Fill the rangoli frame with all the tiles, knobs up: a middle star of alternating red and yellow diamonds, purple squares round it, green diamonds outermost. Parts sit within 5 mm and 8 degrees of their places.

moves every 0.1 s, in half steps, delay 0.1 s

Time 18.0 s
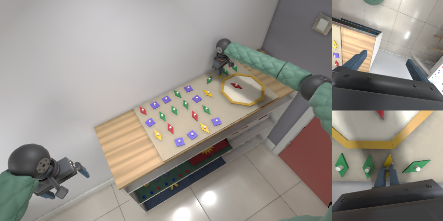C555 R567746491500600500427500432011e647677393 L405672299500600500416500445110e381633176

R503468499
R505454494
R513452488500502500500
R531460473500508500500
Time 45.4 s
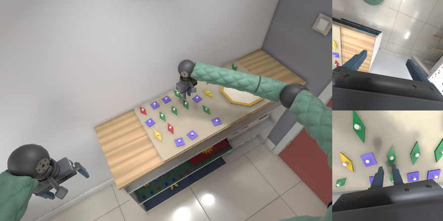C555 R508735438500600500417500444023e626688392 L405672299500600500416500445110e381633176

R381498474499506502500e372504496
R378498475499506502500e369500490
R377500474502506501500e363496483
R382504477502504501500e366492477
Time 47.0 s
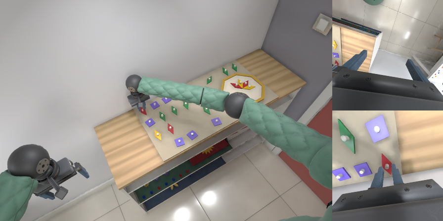C555 R445741426500600500413500451023e566686383 L405672299500600500417500445110e381633176

R508496502
hold
hold
hold
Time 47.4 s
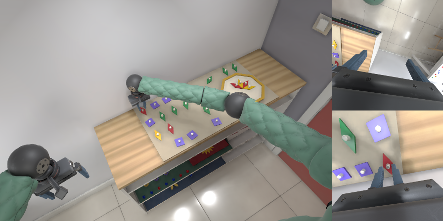C555 R446741426499600500413500451023e567686384 L405672299500600500417500445110e381633176

R503506499501502498500
R503516499
R504516497
R504512500
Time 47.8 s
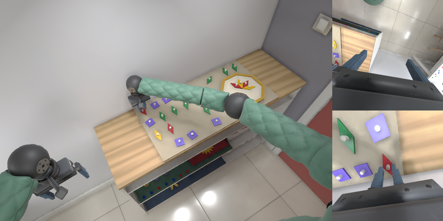C555 R446744426500600500412501452023e566687383 L405672299500600500416500445110e381633176

R504506500
R504502497
hold
R503498499
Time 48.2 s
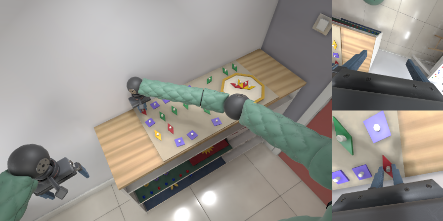C555 R446745426500600500412500452023e566688382 L405672299500600500416500445110e381633176

hold
hold
R503496499500500500477
hold
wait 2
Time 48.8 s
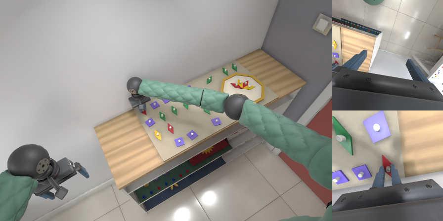C555 R446745426501600500412501452011e566688382 L405672299500600500417500445110e381633176

R503494499
R503478499
R505458498
R513448500
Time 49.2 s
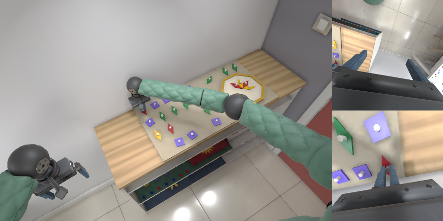C555 R446743426500600500412501452011e567687383 L405672299500600500416500445110e381633176

R526454502
R555464507500498500500
R588476513500496500500e567502522
R610488517497494501500e587506523
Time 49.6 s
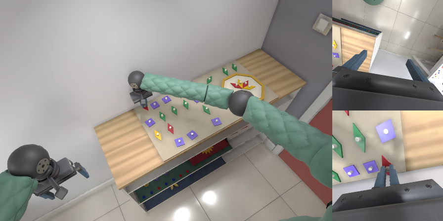C555 R455734427500600501413501451011e579686388 L405672299500600500416500445110e381633176

R623494517497494501500e597512520
R626500516498496499500e601512513
R626500516498496499500e600506510
R628498517498494499500
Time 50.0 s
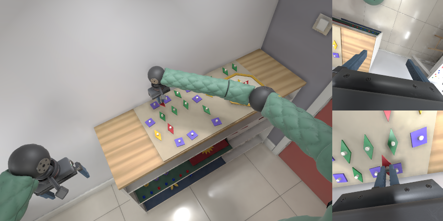C555 R477733431500600501415500448011e598688392 L405672299500600500417500445110e381633176

R623498517500494500500
R628500517500494500500
R628498517498494499500
R630498518498496499500
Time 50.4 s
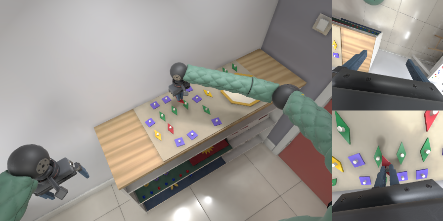C555 R504733435500600501417500444011e624688392 L405672299500600500417500445110e381633176

R628500517500496500500e597482490
R626500516500494500500e596478488
R628498517500494500500e593476484
R623498514498494499500
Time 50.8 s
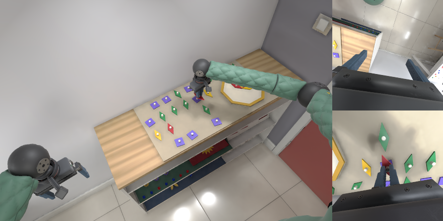C555 R533734439500600501419500441011e650684390 L405672299500600500416500445110e381633176

R623498517
R623498517500496500500
R623498517500494500500
R626498516500494500500
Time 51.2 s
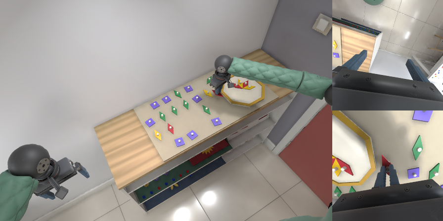C555 R560734443500600500422500438011e672677384 L405672299500600500417500445110e381633176

R623500517500496500500
R623502514500496500500e566460471
R620506515500494500500e562456471
R603508514
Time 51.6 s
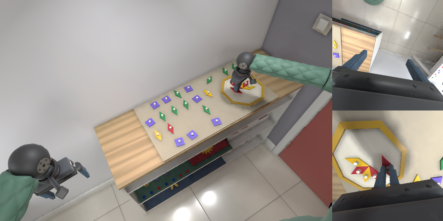C555 R588734447500600500424500435011e692667375 L405672299500600500417500445110e381633176

R582508510500496500500
R547506504
R521504502
hold
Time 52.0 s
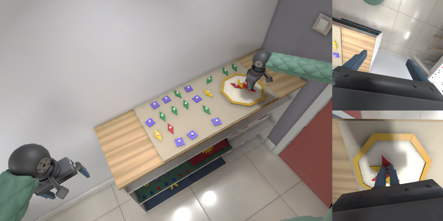C555 R606737450499600500426500432011e702660370 L405672299500600500417500445110e381633176

hold
R500496496
hold
hold
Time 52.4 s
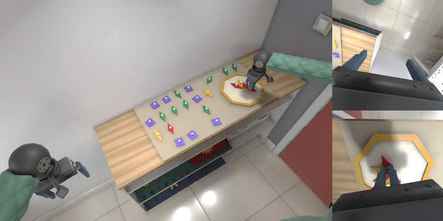C555 R606737450500600500426500433011e702660370 L405672300500600500416500445110e381633176

hold
R499496497
R496496496
hold
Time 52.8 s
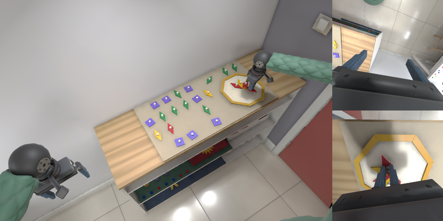C555 R606737450500600500426500433011e702660370 L405672300500600500416500445110e381633176

hold
hold
R501506498
R501514498
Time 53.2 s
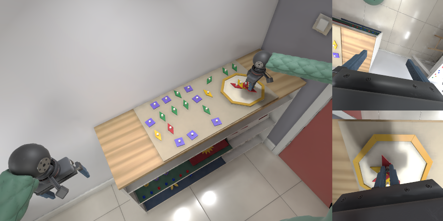C555 R606737450500600500426500433011e702660370 L405672300500600500416500445110e381633176

R501516498
R499514497
R499512497
R501508498
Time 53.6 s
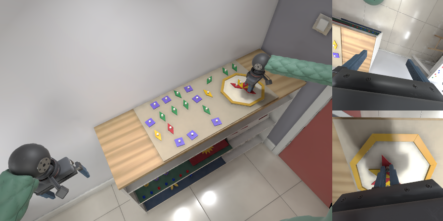C555 R606742450500600500426500433011e701662370 L405672300500600500417500445110e381633176

R498502499
R497500501
hold
R498498499
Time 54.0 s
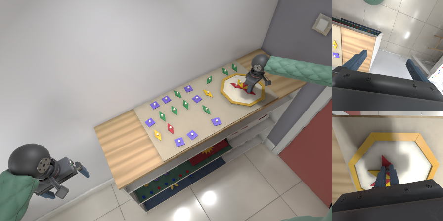C555 R605743450500600500426500432011e701662370 L405672300500600500416500445110e381633176

R498500499
hold
hold
R501496498
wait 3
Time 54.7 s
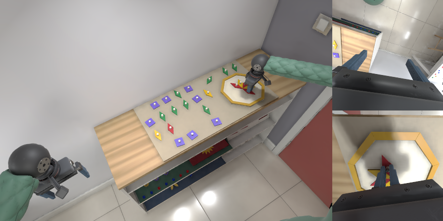C555 R605743451500600500426500433011e701663370 L405672300500600500416500445110e381633176

R499496497500500500512
hold
hold
hold
R501492498
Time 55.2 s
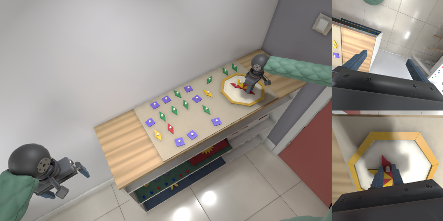C555 R605743451500600500426500432023e700663370 L405672300500600500416500445110e381633176

R502480496
R497470496
R489466499
R471470499
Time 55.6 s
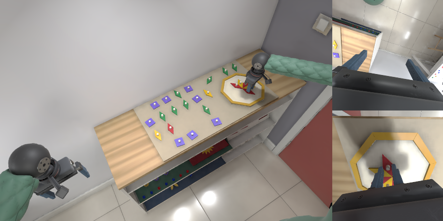C555 R605739450500600500426500433023e701661371 L405672300500600500417500445110e381633176

R439476501
R411484503
R393490504
R386496505
